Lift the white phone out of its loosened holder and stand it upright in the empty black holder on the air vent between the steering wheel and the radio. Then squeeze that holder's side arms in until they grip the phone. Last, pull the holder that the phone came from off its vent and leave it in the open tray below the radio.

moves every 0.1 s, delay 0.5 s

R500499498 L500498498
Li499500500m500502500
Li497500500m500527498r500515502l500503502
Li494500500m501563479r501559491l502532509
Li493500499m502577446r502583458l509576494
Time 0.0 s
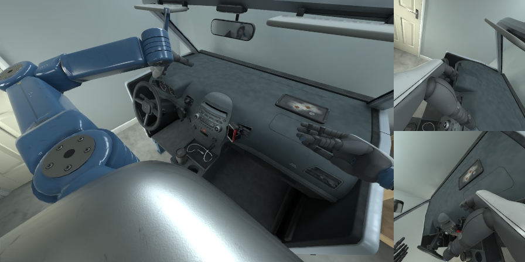C547 R602588329422511562560540569136t521485675i530648677m506649678r482650673l460647646e623652193 L483564423550550571586478454136t521515675i530352677m506351678r482350673l460353646e372555352

L500499498m503554439r503570425l510585454
Lm502522458r502531435l506553436
Lm501504484l501513452
Lm500501491r501500492l500499479
Lm500500493r501500497l501499493
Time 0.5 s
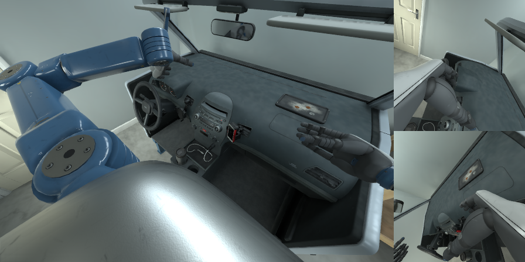C547 R602588329422511562560540569136t521485675i530648677m506649678r482650673l460647646e623652192 L483564423550550570586478454109t521516675i524353677m507417654r483412660l464393654e372555352

L500497498
R500500499e497498499 L500494498l501499498e502495502
Re494495496 L500489498e501490502
R500500498e492491493 L500485498l500500499e501486502
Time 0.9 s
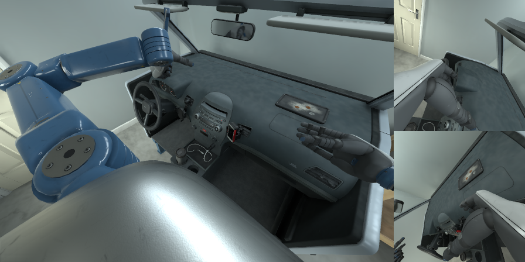C547 R602588329422511562560540569136t521485675i530648677m506649678r482650673l460647646e623652192 L483564423550550570586478454097t521516675i522357678m509438610r485443596l469445589e372555352

Re491489491 L500483498l500500499e501484502
Re491488490 L500480498e502481502
Re490486490 L500479498e501479502
Re490486490 L500480498e501480502
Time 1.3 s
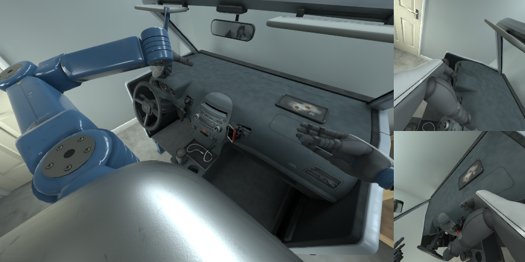C547 R602590329422511562560540569136t521485675i530648677m506649678r482650673l460647646e622652191 L483564423550550571586478454097t521516675i522357678m509438605r486443594l470444585e372555352

Re490486491 L500480498e501481502
R500499498e492488493 L500482498e501483502
Re494490495 L500485498e502486502
L500489498e502490502
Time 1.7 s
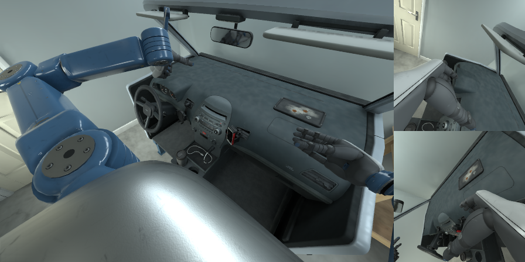C547 R602597329422511561560540569136t521485675i530648677m506649678r482650673l460647646e618655187 L483564423550550570586478454097t521516675i522357678m509438605r486443594l470444585e372555352

Le502494502
hold
hold
L501499497i500499500
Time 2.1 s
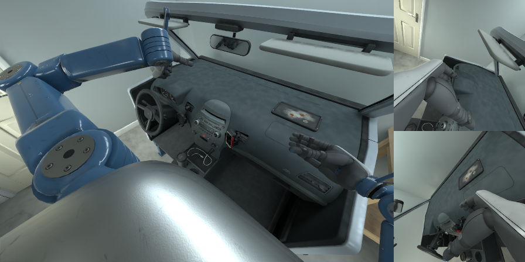C547 R602604329422511562560540569136t521485675i530648677m506649678r482650673l460647646e614657183 L483564423550550570586478454097t521516675i522357678m509438605r486443594l470444585e372555352

L503505492496500497500t500497501i500502500
L505513485490501494500t500493501i500506500
L508520478485501491500t500490501i500509500
L510526473482501489500t500489501i500509500
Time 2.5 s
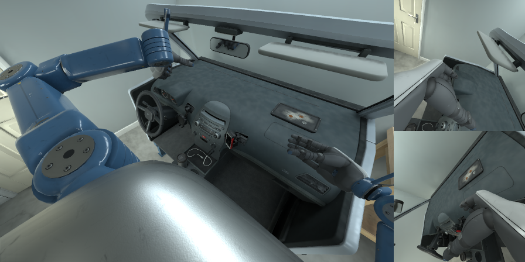C547 R602606329422511562560540569136t521485675i530648677m506649678r482650673l460647646e614657182 L483565423550550570586478454097t521516675i522357678m509438605r486443594l470444585e372555352

L514531469479499487500t499490500i499509500
L518534466476497486500t499490500i499510500
L522534464474493485500t500490500i500511500
L525534464473490485500t500490500i500504500
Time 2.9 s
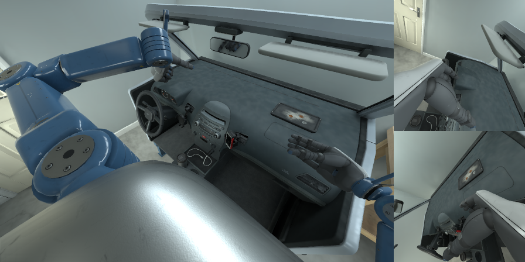C547 R602606329422511562560540569136t521485675i530648677m506649678r482650673l460647646e614657182 L485570418554555564584467457086t522508677i522363678m509438605r486443594l470444585e372555351

L527533464473487486500t500496500i500504500
L528532465471485487500t500497500
L529531465469483487500t500497500
L529531467467481488500t500495500i500505500
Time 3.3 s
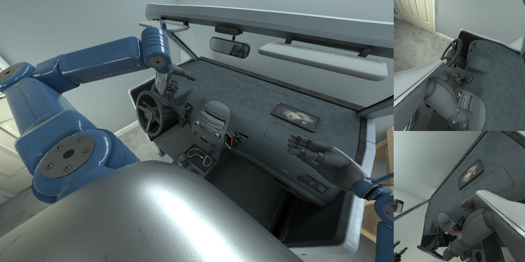C547 R602606329422511562560540569136t521485675i530648677m506649678r482650673l460647646e614657183 L492585404563560549576440477067t521495677i521376678m509438605r486443594l470444585e372555352

L528530470465480489500t501482499i501518499m500500496r500499497l501500497
L526529473463480489500t500499500i500499500m500500501r499500500l501500500
L523526478463480489500t500503500i500494500m500500501r500500501l500500501
L519524482463479489500t500508500i500489500r500500502
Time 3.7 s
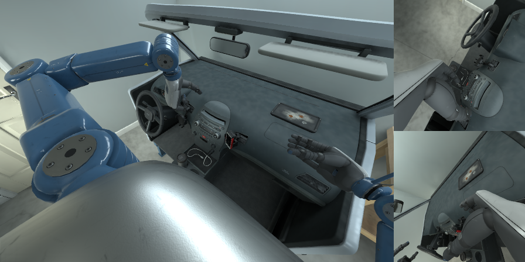C547 R602606329422511562560540569136t521485675i530648677m506649678r482650673l460647646e614657183 L503599390565565539563425520059t521489677i521380678m509438605r486443594l470444585e378554358

L515521485463479488500
L512521487463479487500i500499500
L510520490464479485500
L509520491466478484500
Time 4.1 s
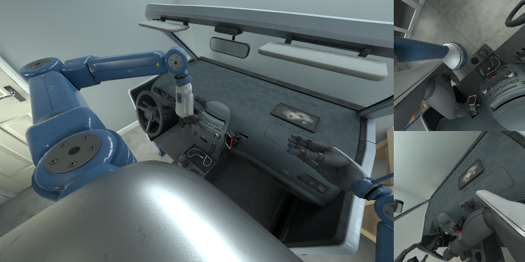C547 R602606329422511562560540569136t521485675i530648677m506649678r482650673l460647646e613657183 L514612378565572524539441571051t521483677i521384678m509438605r486443593l470444584e382555362

L506519492468478485500e491505489
L505518493469478485500e492506491
L504517494472479486500
L503516496474480487500
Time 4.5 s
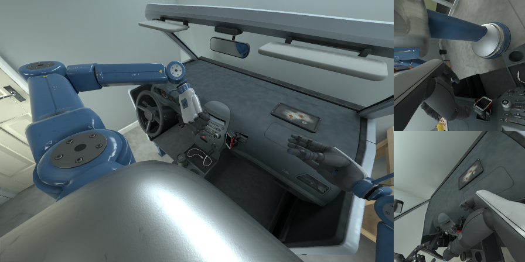C547 R602606329422511562560540569136t521485675i530648677m506649678r482650673l460647646e614657182 L520621371571570507505484599056t522486676i521380678m509438605r486443594l469444585e379556360

L502515495475481487500
L502515495475481488500
L502515495475481488500
L502516495475480489500
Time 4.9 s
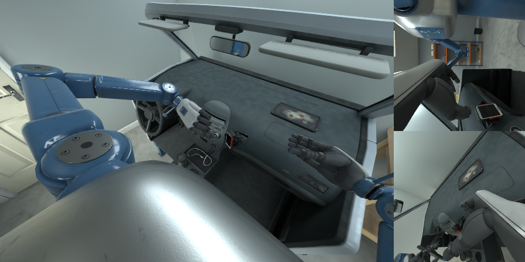C547 R602604329422511562560540569136t521485675i530648677m506649678r482650673l460647646e614657183 L524626368582557502476531592056t522486676i521380678m509438605r486443594l469444585e376556356

L502516496475480489500
L502515496474480489500e518513519
L503516496472479488500e525516524
L504518496470477487500e533522528
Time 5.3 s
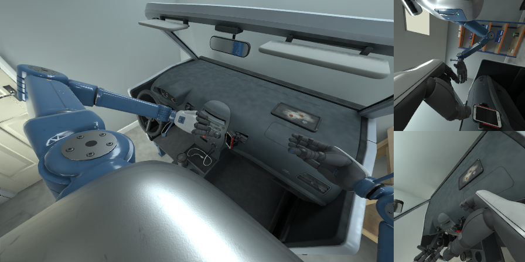C547 R602605329422511562560540569136t521485675i530648677m506649678r482650673l460647646e614657183 L525631367589545505463566566056t522486676i521380678m509438605r486443594l469444585e377558357

L504520497468477487500
L504520497466477487500
L504520497466477487500
L504521497465478488500
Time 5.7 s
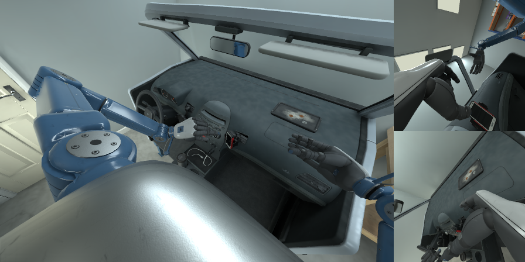C547 R602605329422511562560540569136t521485675i530648677m506649678r482650673l460647646e614657183 L527638366593535515463590523056t522486676i521380678m509438605r486443594l469444585e383564363

L505521497464480487500e539539514
L507521498464481487500
L508522498463482487500
L509524499462484486500
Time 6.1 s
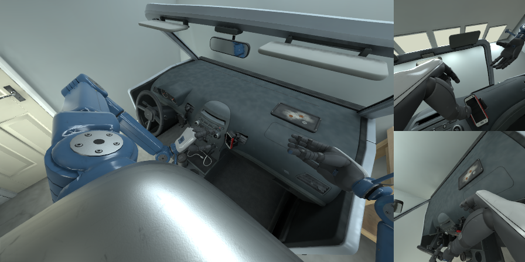C547 R602606329422511562560540569136t521485675i530648677m506649678r482650673l460647646e614657183 L528646367592528528482593467056t522486676i521380678m509438605r486443594l469444585e398577372

L509524499463486486500e521523502
L509524500465488487500e518516502
L508521499469490488500
L507517500473491490500
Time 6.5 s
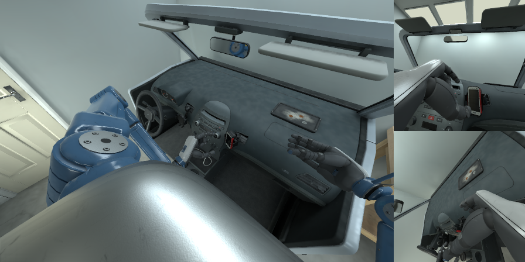C547 R601606329422511562560540569136t521485675i530648677m506649678r482650673l460647646e614657183 L530655367589528536511563423056t522486676i521380678m509438605r486443594l469444585e411591376

L505512499480493493500
L503508499486496496500
L502504499492498499500
hold
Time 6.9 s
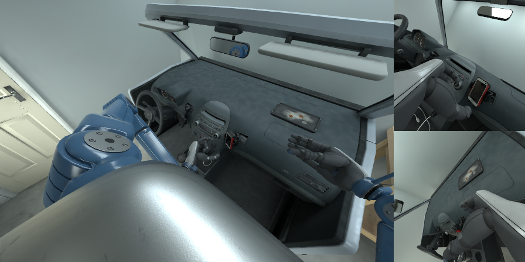C547 R601606329422511562560540569136t521485675i530648677m506649678r482650673l460647646e613657183 L534666368589528536533514407056t522486677i521380678m509438605r486443594l469444585e417599376

hold
hold
hold
hold
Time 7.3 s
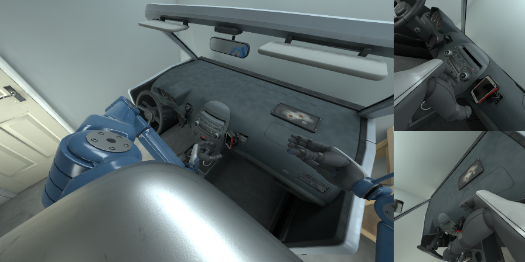C547 R601606329422511562560540569136t521485675i530648677m506649678r482650673l460647646e613657183 L535670368589529535539490409056t522486677i521380678m509438605r486443594l469444585e418601376

L499498498
hold
L500498498
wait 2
L512500504500500499500
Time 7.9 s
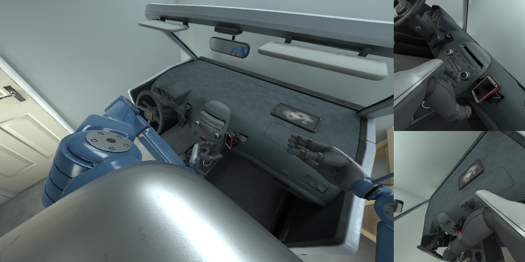C547 R601606329422511562560540569136t521485675i530648677m506649678r482650673l460647646e613657183 L535670368589530535540490409056t522486677i521380678m509438605r486443594l469444585e418600376

L524501508e520506506
L534502512500500498500e528508508
L536502513e529509506
L533501512500499499500e526508505
L527499510e522505505
L521498507
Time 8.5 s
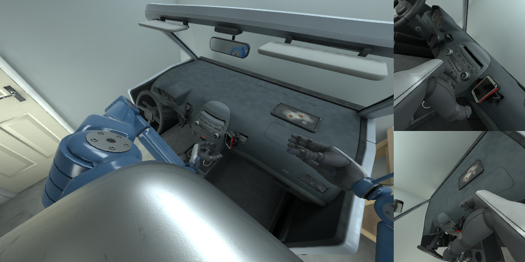C547 R601605329422511562560540569136t521485675i530648677m506649678r482650673l460647646e614657183 L538670369589529535540490409056t522486677i521380678m509438605r486443594l469444585e421602377

L516497506
L510497503
hold
R500499499
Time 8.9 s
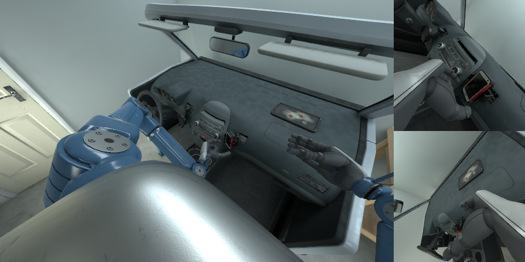C547 R601606329422511562560540569136t521485675i530648677m506649678r482650673l460647646e613657183 L552671374589527536540489409056t522486677i521380678m509438605r486443594l469444585e431605379

hold
hold
Lt500498500i500502500
Lt500494500i500505500
